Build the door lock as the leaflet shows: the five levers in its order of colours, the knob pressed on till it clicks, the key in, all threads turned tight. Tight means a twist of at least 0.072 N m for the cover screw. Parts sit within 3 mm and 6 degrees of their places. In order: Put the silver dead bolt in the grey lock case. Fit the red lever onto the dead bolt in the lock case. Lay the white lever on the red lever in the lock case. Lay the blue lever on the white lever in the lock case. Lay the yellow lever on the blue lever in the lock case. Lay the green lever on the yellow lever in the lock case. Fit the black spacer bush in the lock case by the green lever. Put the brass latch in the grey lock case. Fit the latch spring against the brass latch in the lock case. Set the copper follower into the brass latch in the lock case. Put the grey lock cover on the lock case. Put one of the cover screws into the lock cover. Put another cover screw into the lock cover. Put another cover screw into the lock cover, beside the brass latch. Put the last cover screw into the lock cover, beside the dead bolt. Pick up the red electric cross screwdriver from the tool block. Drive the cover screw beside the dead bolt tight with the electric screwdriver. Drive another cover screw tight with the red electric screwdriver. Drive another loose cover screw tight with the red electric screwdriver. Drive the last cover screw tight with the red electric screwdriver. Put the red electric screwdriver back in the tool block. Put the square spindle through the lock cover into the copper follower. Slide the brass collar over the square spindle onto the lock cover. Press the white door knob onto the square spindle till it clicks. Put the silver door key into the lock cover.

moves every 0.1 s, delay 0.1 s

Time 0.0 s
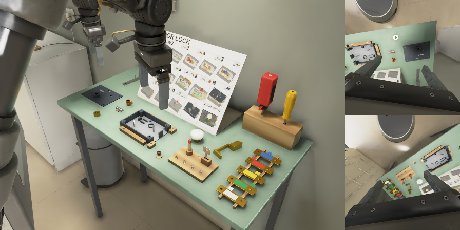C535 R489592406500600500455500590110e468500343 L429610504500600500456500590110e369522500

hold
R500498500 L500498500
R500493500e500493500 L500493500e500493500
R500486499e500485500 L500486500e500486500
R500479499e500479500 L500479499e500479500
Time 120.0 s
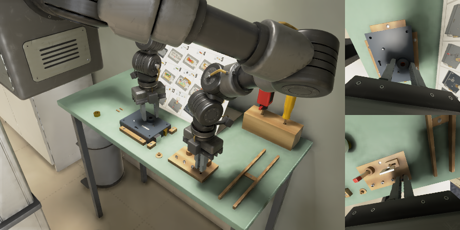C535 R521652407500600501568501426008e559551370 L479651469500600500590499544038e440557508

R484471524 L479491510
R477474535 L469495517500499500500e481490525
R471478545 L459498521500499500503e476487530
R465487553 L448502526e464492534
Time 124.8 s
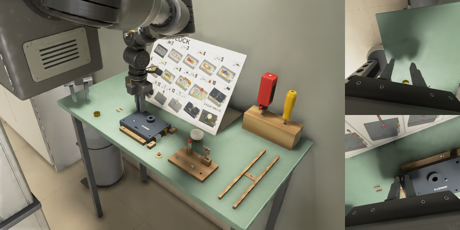C535 R469655485500600500568500427014e502555444 L406655505500600500588500547042e367550540

L500500500
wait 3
R500497500
R501494499
R502489497
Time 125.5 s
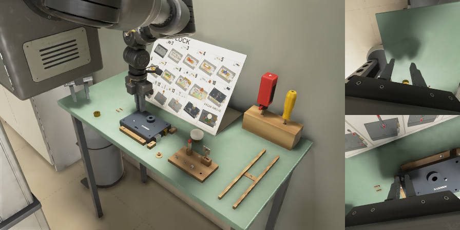C535 R469654485500600500568500427014e502555444 L406655505500600500588500547042e368550540

R505487492
R510486484
R517488475500500500503
R523491463
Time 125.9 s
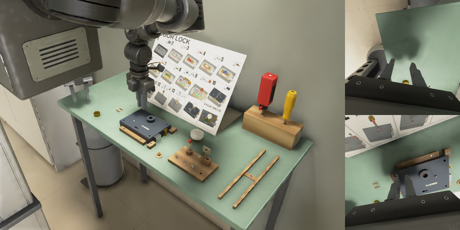C535 R472649481500600500568500427014e509552443 L406655505500600500588500547042e368550540

R529494454e546496472
R533497447e548496466
R536499443e548498460
R537500440e547498455
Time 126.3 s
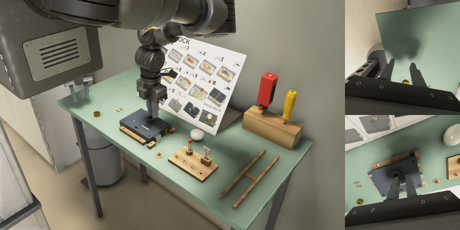C535 R484647461500600501568501427017e527550432 L406655505500600500588500547042e368550540

R537500440e544497452
R537500440e540497448
R536502441e537497444
R534506444e530499443
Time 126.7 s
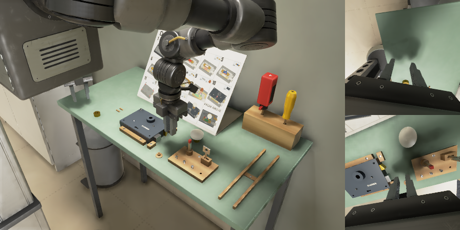C535 R500647436500600501568500427017e545549412 L406655505500600500588500547042e368550540

R532511449e525501442
R526516458e516505450
R520517467e510506459
R513514478
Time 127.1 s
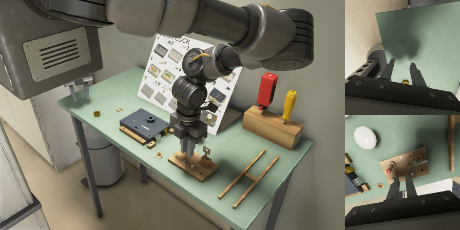C535 R512652416500600500568500427017e556550389 L406655505500600500588500547042e368550540

R508509487
R504504494
hold
hold
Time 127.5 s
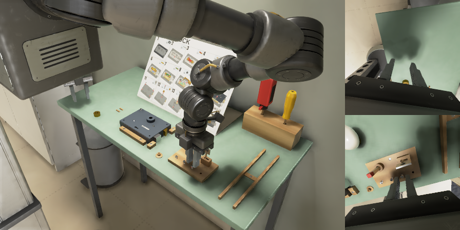C535 R516655411500600500568500427017e558551380 L406655505500600500588500547042e368550540

hold
R500500500
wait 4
R499503500
R499506500
R500508501
R500509501
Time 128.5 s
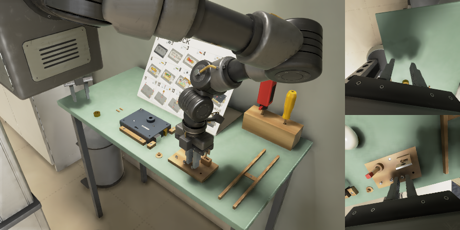C535 R515656411500600500568500427017e557552380 L406655505500600500588500547042e368550540

R500507500
hold
hold
R500500500500500500483
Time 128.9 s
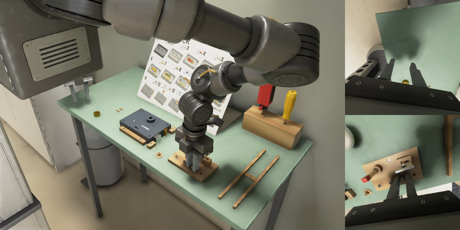C535 R515659411500600500568500427017e557554380 L406655505500600500588500547042e368550540

hold
hold
hold
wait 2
R500497500
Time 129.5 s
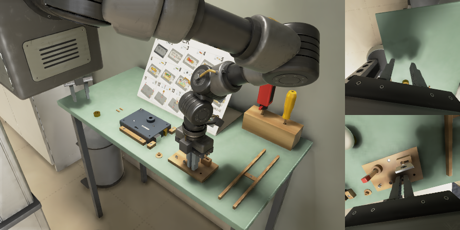C535 R515659412500600500568500427008e557554380 L406655505500600500588500547042e368550540

R499494500
R498490501
R496487504
R490486510
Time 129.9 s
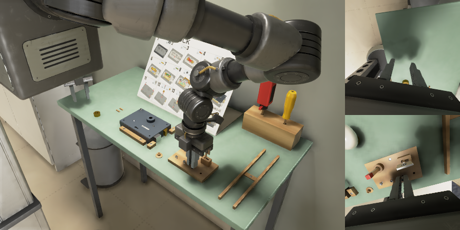C535 R515656412500600500568500427008e557553380 L406655505500600500588500547042e368550540

R483486516
R475488523
R468489530e483500549
R462492537e476502557
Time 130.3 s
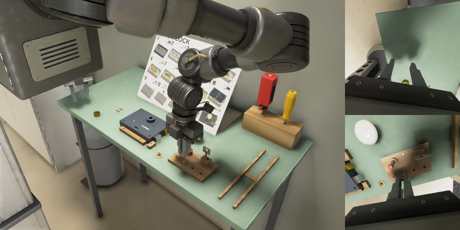C535 R507651419500600500568500427008e555552390 L406655505500600500588500547042e368550540

R456493543e468504561
R453495545e462505559
R452496545e458504555
R451498545e454504551
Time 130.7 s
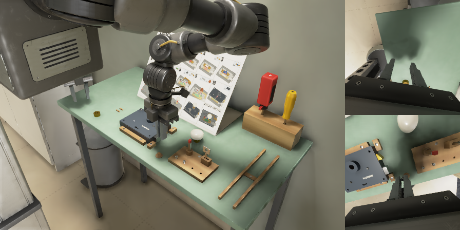C535 R489648437500600500568500427008e543553414 L406655505500600500588500547042e368550540

R451499545
R453499544
R455500542
R462503536
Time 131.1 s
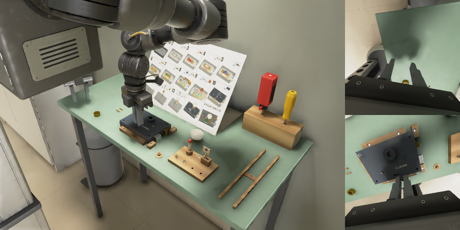C535 R468648456500600499568500427008e522555433 L406655505500600500588500547042e368550540

R468505530
R476507522
R484507516
R492506509
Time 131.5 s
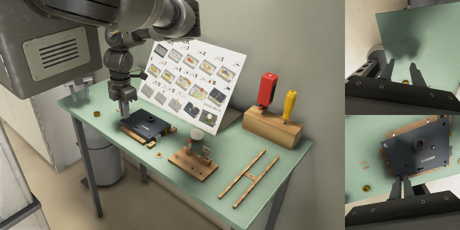C535 R456650467500600499568500427008e506556442 L406655505500600500588500547042e368550540

R496504503
R499502500
hold
hold
hold
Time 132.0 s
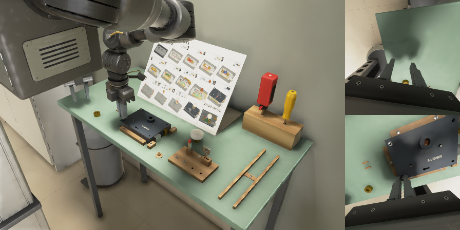C535 R454652469500600500568500427008e503557443 L406655505500600500588500547042e368550540

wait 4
R500501500
R500503500
R500507500
R500509500
R500507500
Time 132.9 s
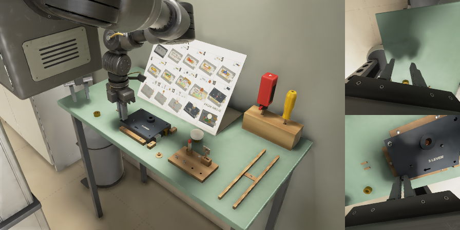C535 R454654469500600500568500427008e503558443 L406655505500600500588500547042e368550540

R500504500
R500501500
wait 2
R500501500500500500510
R500501500500500500506
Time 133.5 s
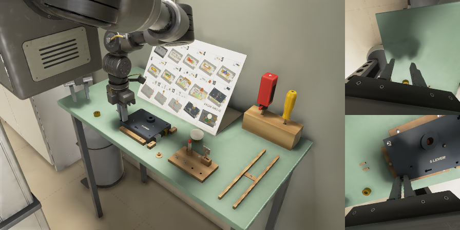C535 R454655469500600500568500427008e502559442 L406655505500600500588500547042e368550540

hold
hold
hold
hold
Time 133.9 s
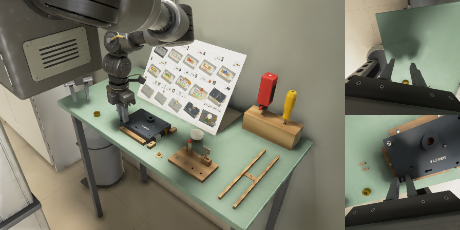C535 R454655469500600500568500427018e502560442 L406655505500600500588500547042e368550540

hold
hold
R500497500
R500495499
R502492498
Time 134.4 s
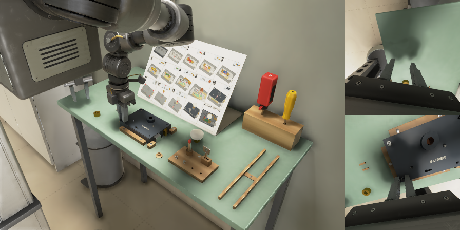C535 R454655469500600500568500427014e502559442 L406655505500600500588500547042e368550540

R504491496
R510491491
R516493485
R524495478
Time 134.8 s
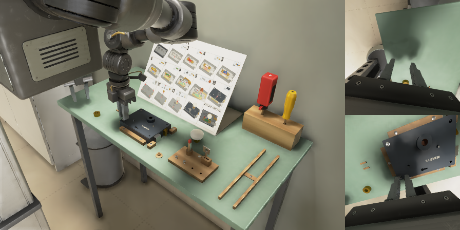C535 R457651466500600500568500427014e508557441 L406655505500600500588500547042e368550540

R531497471500500500503e537495482
R539499464
R544500458
R546501455
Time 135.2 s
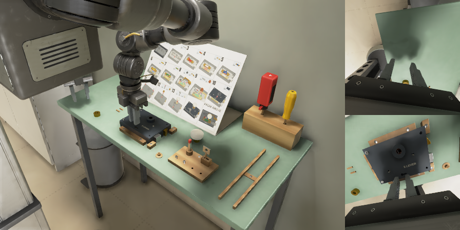C535 R469650456500600500568500427017e520556435 L406655505500600500588500547042e368550540

R547501454
R547503454
R546505456500500500503e541494449
R543507459
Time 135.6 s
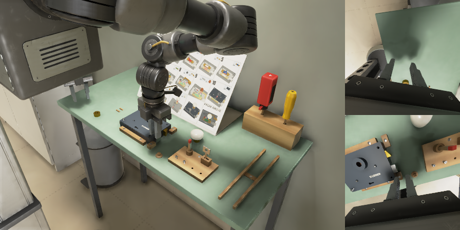C535 R488650437500600500568500427017e540555416 L406655505500600500588500547042e368550540

R539508463
R531508470
R524507476
R516505484
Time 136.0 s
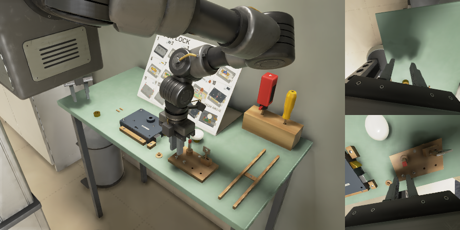C535 R506654421500600501568500427020e553553392 L406655505500600500588500547042e368550540

R510503490
R504502496
hold
hold
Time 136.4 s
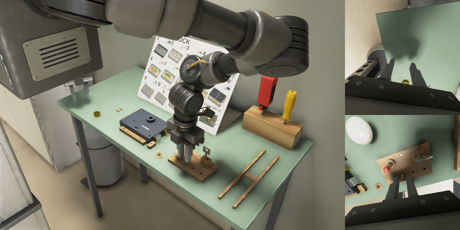C535 R509655417500600500568500427020e555553388 L406655505500600500588500547042e368550540

hold
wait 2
R500499501
hold
hold
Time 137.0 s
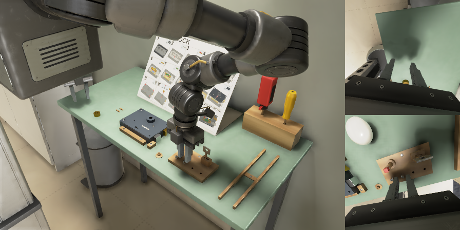C535 R509655417500600500568500427020e555553389 L406655505500600500588500547042e368550540

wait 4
R500503500
R499506500
R499509500
R500509499
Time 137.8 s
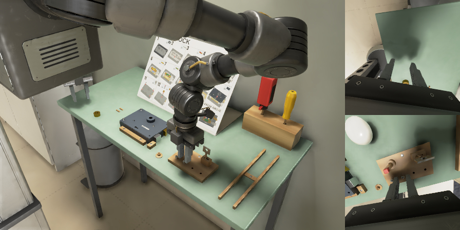C535 R509656417500600500568500427020e554554389 L406655505500600500588500547042e368550540

R501507499
R500503500
hold
hold
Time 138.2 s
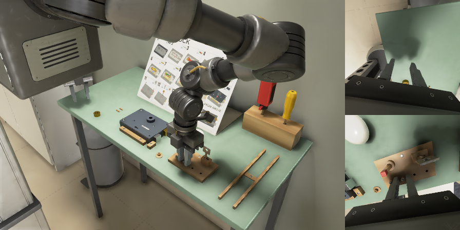C535 R509659417500600500568500427020e554556388 L406655505500600500588500547042e368550540

R500500500500500500480
hold
hold
hold
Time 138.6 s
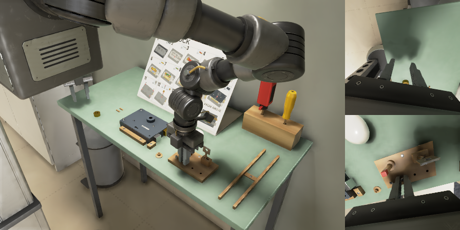C535 R509659417500600500568500427008e554556388 L406655505500600500588500547042e368550540

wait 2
R500497500
R500493500
R499486503
R498481506e502486512
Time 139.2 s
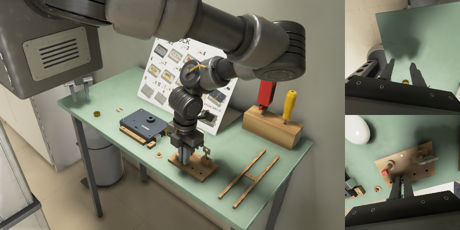C535 R509658417500600500568500427008e554555388 L406655505500600500588500547042e368550540

R495479515
R492480525
R488485537
R485492547
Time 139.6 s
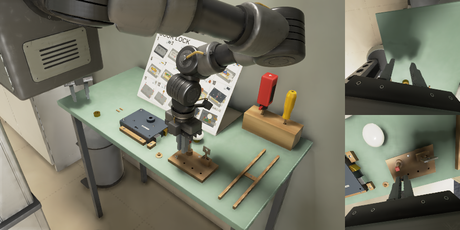C535 R507650423500600501568501427008e554550396 L406655505500600500588500547042e368550540

R482499556
R481503558
R482505554
R485506547
